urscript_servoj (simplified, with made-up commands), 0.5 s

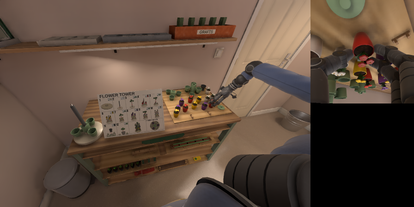R joints 117 97 -117 89 -73 18 -38, 582 -803 66, 33 33 -88, -56 82 10, 34, tips 0 -29 176, 15 32 178, -15 23 177. Torso joints 601. Base. Head -25 39. Camera 130 -46 648, 70 -32 -63, -42 -91 -1
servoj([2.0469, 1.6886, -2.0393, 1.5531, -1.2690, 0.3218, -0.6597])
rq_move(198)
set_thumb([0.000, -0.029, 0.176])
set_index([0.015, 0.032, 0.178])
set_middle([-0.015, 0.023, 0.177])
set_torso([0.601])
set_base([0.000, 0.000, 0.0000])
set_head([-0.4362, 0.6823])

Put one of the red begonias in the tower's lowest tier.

servoj([2.0753, 1.8122, -1.9169, 1.7484, -1.3334, 0.2669, -0.6171])
rq_move(220)
set_thumb([0.000, -0.028, 0.176])
set_index([0.015, 0.027, 0.177])
set_middle([-0.015, 0.026, 0.177])
set_base([0.000, 0.000, -0.0001])
set_head([-0.4338, 0.6821])
